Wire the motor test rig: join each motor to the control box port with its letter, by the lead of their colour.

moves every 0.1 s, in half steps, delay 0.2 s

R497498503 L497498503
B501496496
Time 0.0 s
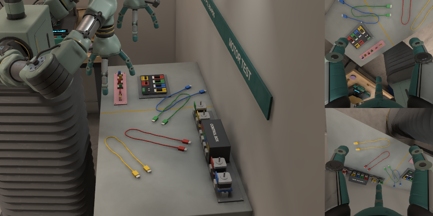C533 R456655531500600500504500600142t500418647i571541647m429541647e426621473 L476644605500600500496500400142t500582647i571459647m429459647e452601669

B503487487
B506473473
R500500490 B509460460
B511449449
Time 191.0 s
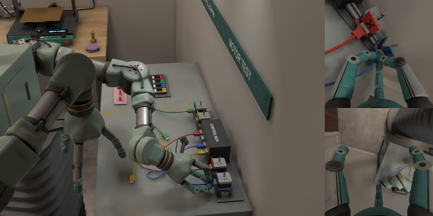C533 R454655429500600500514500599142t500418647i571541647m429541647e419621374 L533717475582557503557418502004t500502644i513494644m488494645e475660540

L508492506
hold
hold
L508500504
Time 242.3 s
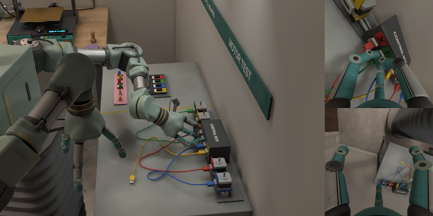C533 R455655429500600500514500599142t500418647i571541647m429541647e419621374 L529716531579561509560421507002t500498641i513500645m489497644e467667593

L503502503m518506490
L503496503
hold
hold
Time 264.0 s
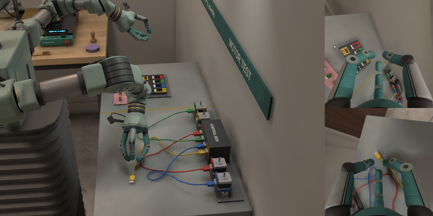C533 R474716505494564424505577564024t500479647i517510646m483510646e465634497 L483667647573564522562424519021t500518647i516491647m484491646e383644674

hold
hold
R496496496
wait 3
R498500484
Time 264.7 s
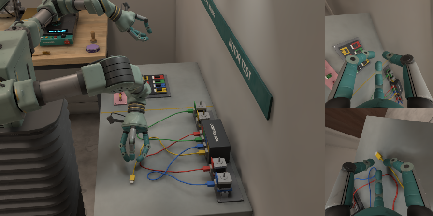C533 R474716505494564424505577564026t500479647i518510647m482511647e465634496 L483667647573564522562424519021t500518647i516491647m484491646e383644674

R499506470
R496518448
R495532434
R495542438e513538450
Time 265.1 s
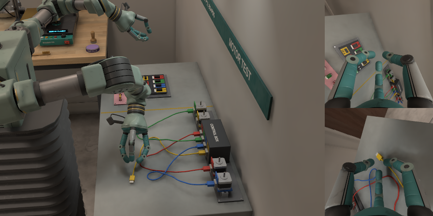C533 R474717503494564424506577564026t500479647i518510647m482511647e465634495 L483667648573564522562424519021t500518647i516491647m484491646e383644674

R497544454500498500500e511550457
R497538474e508548477
R497530488
R497518494
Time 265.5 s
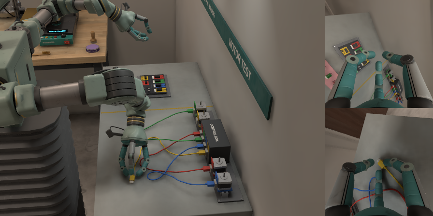C533 R473723494494564424505577564026t500479647i518510647m482511647e467638487 L483667647573564522562423519021t500518647i516491647m484491646e383644674

hold
Ri501505502
Rm499506502
Ri502507502m499507502
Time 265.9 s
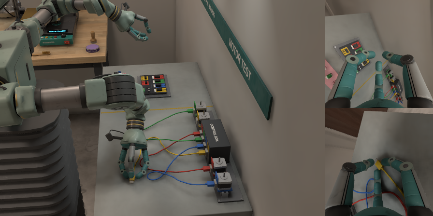C533 R473725494495564424505577564023t500479647i517505645m482506645e468642486 L482667648573564522562423519021t500518647i516491647m484491646e383644674

Ri502508503
Rt500506500i496504502m504504502
Ri496503502m504503502
Rt500506500i495502501m504502501
Rt500506500i495502501m505502501
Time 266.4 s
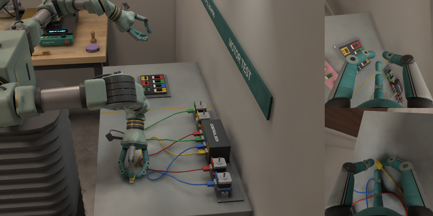C533 R473725494495564424505577564023t500479647i518505645m482505645e468642485 L482667648573564522562423519021t500518647i516491647m484491646e383644674

Rt500506500i499505501m501505501
Rt500506500
Rt500506499
Rt500506500
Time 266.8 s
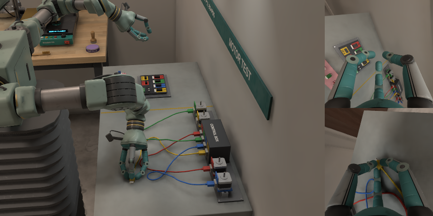C533 R473726494494564424505577564011t500488647i514503646m486503646e468642485 L483667647573564522562423519021t500518647i516491647m484491646e383644674

Rt500503498i494502499m505502499
Rt500505497i490499497m509499497
Rt500507494i487497494m513497494
hold
Rt500507496m512499495
